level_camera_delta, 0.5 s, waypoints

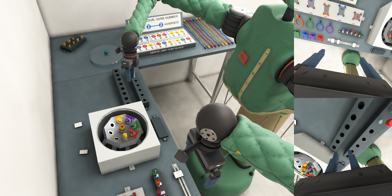R -77 781 893, -1 98 -21, 41 20 89, 31. L 161 595 295, 0 100 0, -31 0 95, 110. Base. Camera 947, 1 73 69, 100 -2 0

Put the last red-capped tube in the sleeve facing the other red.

R509518649521543494500 L500500501500500500500 B500500500
